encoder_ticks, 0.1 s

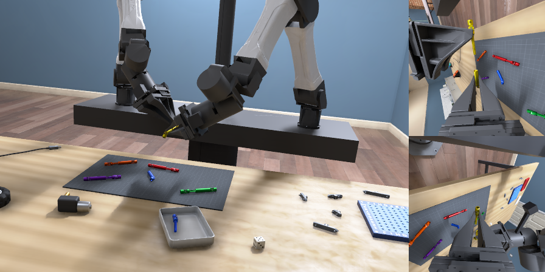R joints 30 -1 144 2 63 44, 275 -58 108, 22 65 -73, 2 75 67, 8. L joints 30 31 113 -4 44 48, 363 -41 110, 3 -84 -54, 1 54 -84, 8. Camera 1239 241 361, -94 -21 -27, -24 97 7
2384,2039,3688,2067,2766,2550,8,2387,2400,3338,2003,2551,2590,8

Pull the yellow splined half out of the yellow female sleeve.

2325,1996,3693,2128,2733,2495,0,2386,2400,3318,2072,2586,2627,0
